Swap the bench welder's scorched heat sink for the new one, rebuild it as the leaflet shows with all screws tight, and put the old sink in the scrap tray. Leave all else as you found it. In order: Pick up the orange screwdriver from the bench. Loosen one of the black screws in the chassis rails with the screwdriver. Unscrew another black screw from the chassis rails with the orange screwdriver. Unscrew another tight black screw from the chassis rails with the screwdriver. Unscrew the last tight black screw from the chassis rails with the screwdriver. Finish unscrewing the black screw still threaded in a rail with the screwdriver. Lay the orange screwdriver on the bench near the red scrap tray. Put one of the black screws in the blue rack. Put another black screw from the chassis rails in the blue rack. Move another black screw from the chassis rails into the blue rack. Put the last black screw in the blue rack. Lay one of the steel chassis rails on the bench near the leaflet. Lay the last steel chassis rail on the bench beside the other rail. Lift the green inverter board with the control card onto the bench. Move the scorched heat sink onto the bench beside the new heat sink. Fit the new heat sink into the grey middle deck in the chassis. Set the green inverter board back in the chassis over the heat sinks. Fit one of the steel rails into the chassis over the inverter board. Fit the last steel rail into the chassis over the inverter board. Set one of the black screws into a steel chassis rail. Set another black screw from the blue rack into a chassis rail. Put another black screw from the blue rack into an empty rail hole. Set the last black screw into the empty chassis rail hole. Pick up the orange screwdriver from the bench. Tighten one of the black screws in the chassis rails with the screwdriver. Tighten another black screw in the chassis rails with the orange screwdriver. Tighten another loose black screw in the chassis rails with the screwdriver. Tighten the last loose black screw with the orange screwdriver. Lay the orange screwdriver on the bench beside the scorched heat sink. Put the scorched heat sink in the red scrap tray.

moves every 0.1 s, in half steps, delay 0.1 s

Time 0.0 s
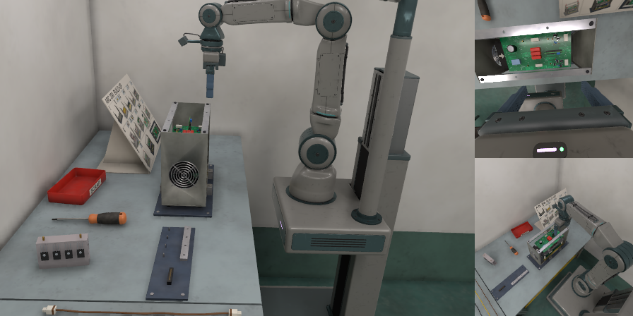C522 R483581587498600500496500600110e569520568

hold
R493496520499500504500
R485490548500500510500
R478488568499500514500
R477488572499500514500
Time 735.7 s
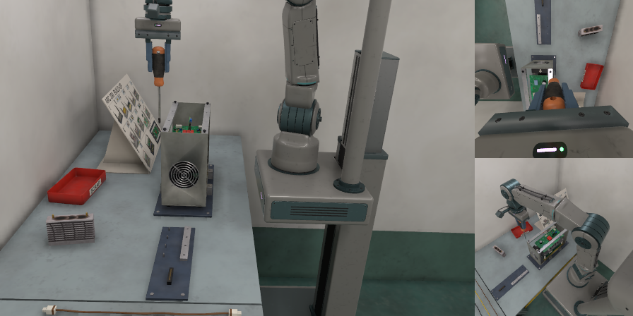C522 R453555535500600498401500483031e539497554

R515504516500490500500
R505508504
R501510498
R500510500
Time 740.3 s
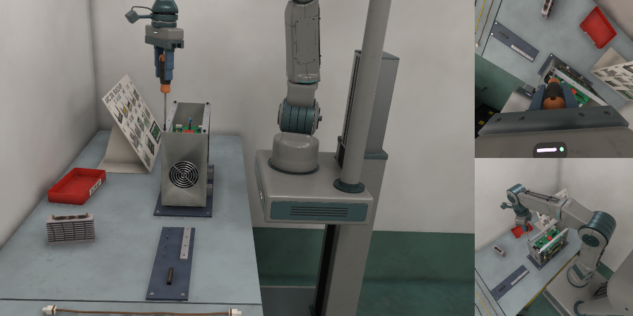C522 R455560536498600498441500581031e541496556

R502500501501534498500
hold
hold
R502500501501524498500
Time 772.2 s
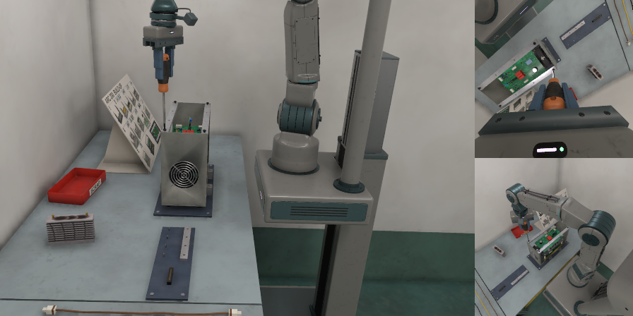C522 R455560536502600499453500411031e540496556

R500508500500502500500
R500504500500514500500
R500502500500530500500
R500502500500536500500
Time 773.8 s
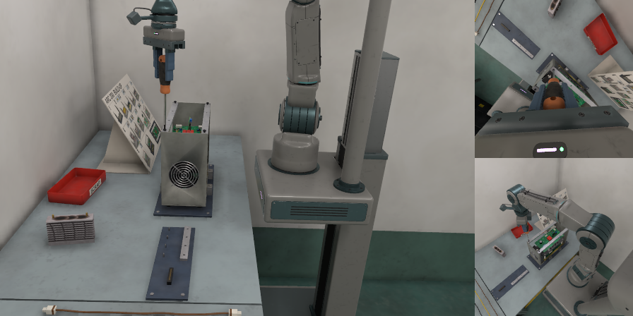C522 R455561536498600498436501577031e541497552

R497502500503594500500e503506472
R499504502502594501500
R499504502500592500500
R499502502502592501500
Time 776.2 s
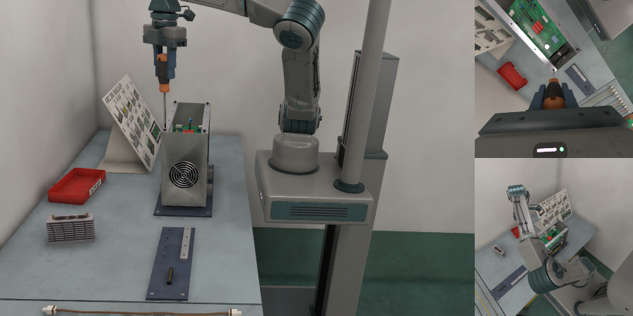C522 R455559536501600502583500445031e536518506

R499496502500426500500
R500498503500412500500e521462545
R500498503500410500500
R498500499500408500500
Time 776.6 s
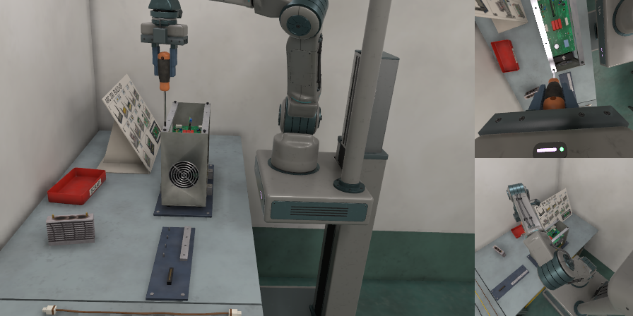C522 R455559536500600502600500502031e540511516

R498500499500408500500
R499500502500410500500
R498500499499410502500
R500498500500410500500
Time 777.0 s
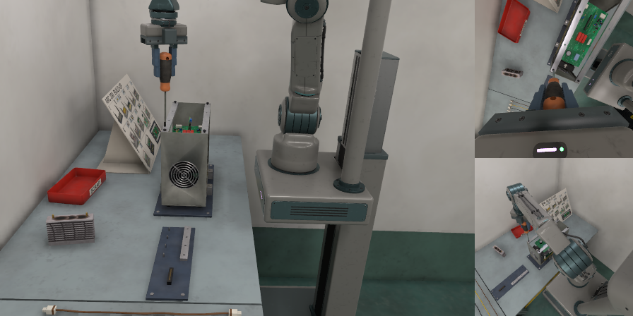C522 R455559536498600502576500565031e543503530

R500498500500410500500
R498498499500410500500
R500500500500408500500
R498500499500408500500
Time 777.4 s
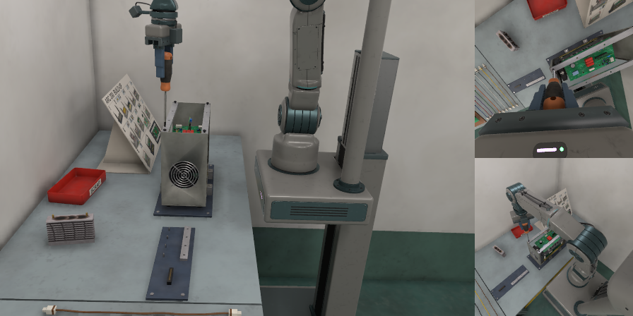C522 R455559536497600501516500599031e543498544

R500498497500410500500
R500498497500410500500
R498498499500410500500
R497500500500410500500
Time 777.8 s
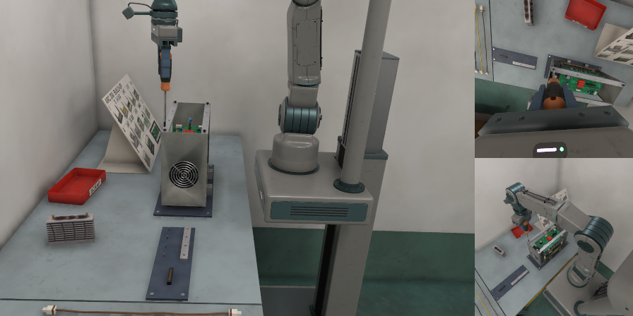C522 R455559536498600499450500587031e541497551

R500500500500408500500
R503500500500408500500
R503500500500410500500e497498515
R501500498500410500500
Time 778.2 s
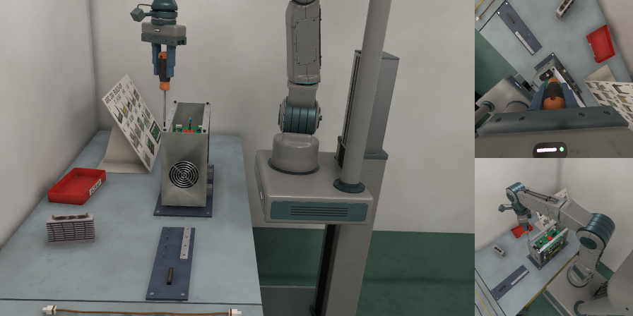C522 R455559536499600498404500527031e541496554

R498500499500408500500
R500498500500408500500
R502498501500410500500e497498510
R502500501500410500500
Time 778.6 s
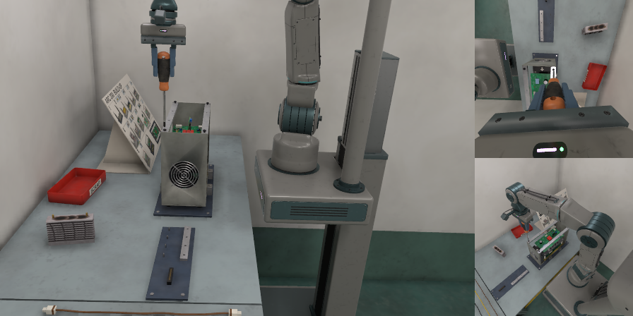C522 R455559536501600498405500468031e540496555

R502500501500408500500
R503500500500408500500
R503500500500416500500
R502500501500448500500
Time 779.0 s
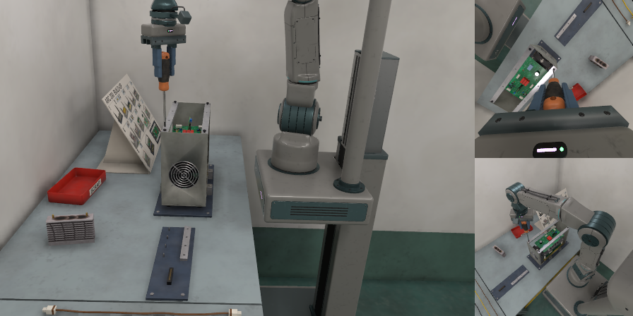C522 R455559536502600499446500416031e540496556

R500498500500480500500
R500498500
hold
hold
hold
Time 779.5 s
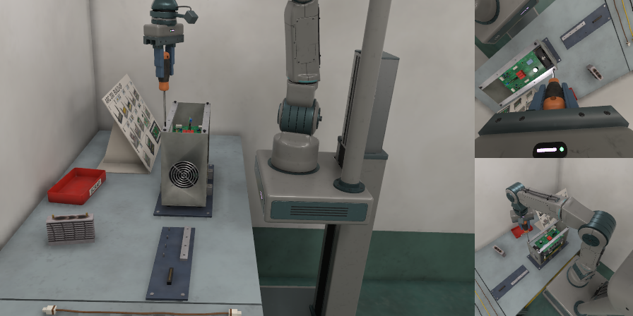C522 R455559536502600499454500411031e540496556

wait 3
R499504502
R497508500
R497508500
R498506499
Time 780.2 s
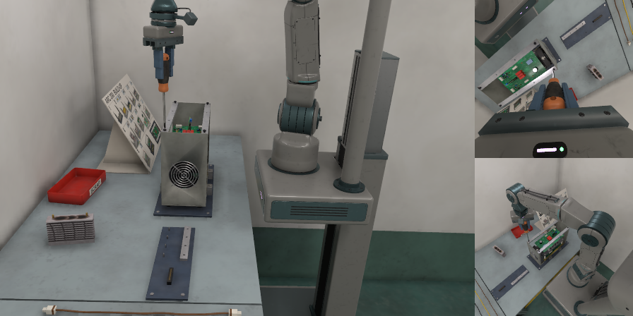C522 R454560536502600499454500411031e540496555

R501506498
R503506500500502500500
R502504501500516500500e501500513
R500502500500530500500
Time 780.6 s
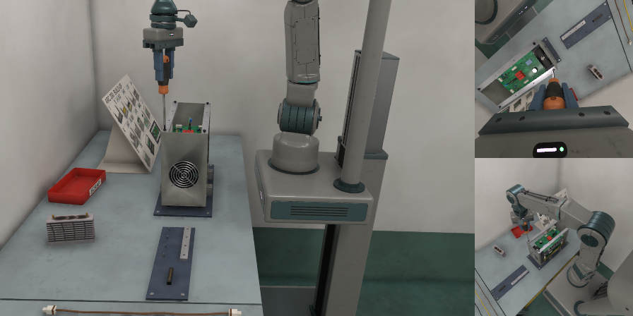C522 R455561536502600499449500414031e540496556

R500502500500536500500
R501502498500540500500
R502502501500558500500
R500502503500580500500
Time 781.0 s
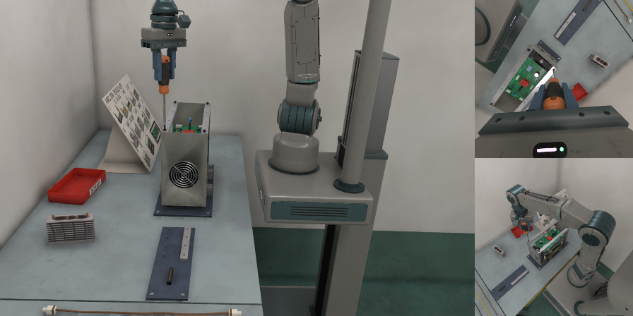C522 R455561536501600498424500436031e540496556

R500502500500590500500
R500502500501590498500
R498502499501590498500e499500492
R500504500500590500500
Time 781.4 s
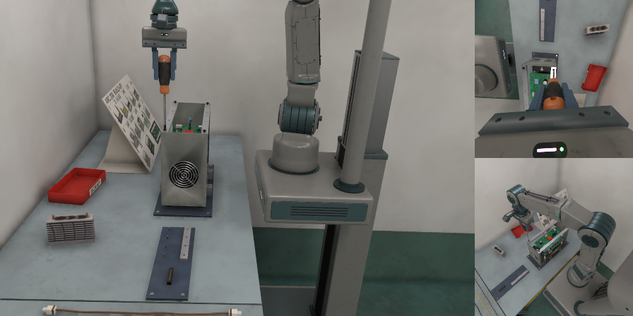C522 R455561536500600498400500498031e541496555

R499504502500590500500
R499504502500590500500
R497504500500590500500
R499504502500590500500e501502486
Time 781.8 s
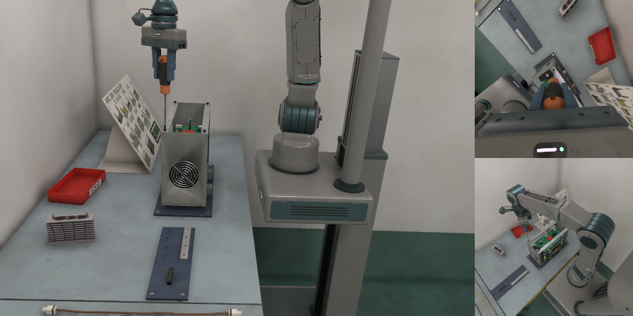C522 R455561536498600498421500561031e541497553

R499504502500590500500
R499504502500590500500e502504484
R499504502500590500500
R498504503500592500500
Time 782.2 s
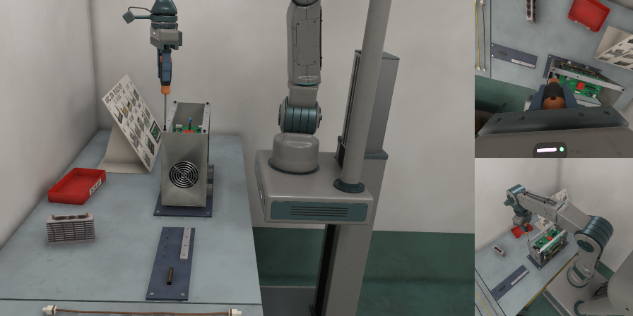C522 R455561536498600499476500597031e542497549

R499504502500592500500e505508459
R500504500502584501500
R500504500502552501500
hold
